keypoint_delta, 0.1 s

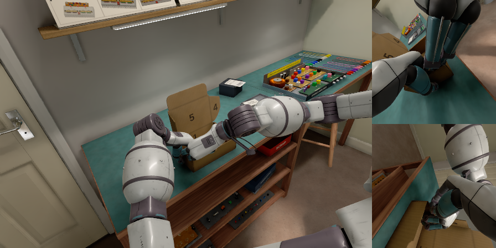R -39 537 585, -39 71 58, -85 -4 -52, 0, tips 20 48 153, 29 63 154, 6 63 154. L -78 607 629, -6 99 8, -81 -1 -59, 7, tips 21 -47 152, 29 -73 155, 6 -76 153. Base. Camera 1431, -6 56 83, 99 11 0

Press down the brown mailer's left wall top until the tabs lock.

R499517503508502502500503497t501502500i501499500m500500499 L499503501503499502496499496t501497499i500502499m500499500 B500500500
